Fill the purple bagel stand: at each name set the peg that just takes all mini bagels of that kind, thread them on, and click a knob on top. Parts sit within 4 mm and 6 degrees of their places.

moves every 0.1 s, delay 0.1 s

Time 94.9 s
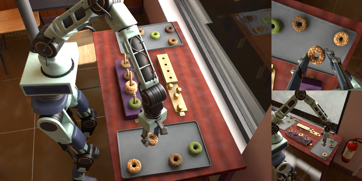C550 R512753400501600500426500433051e473627455

R486479550
R486479550
R487479550
R487480549500500501500
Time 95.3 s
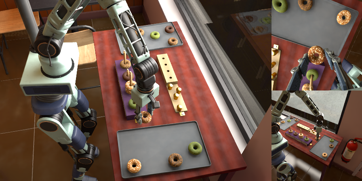C550 R506744422501600500426500433051e461614469

R487480550
R486479549
R486479549
R487480550
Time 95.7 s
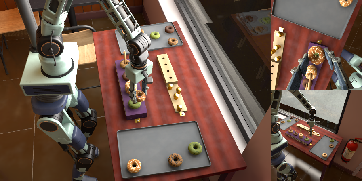C550 R500735444501600499426500433051e446605479

R487482550
R487486548
R488491544
R491497533
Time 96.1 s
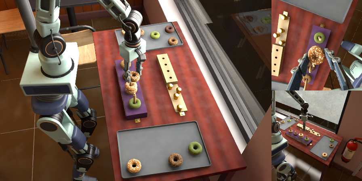C550 R494727465500600499426500433051e429600480

R494502522
R497503510
R499501503
hold
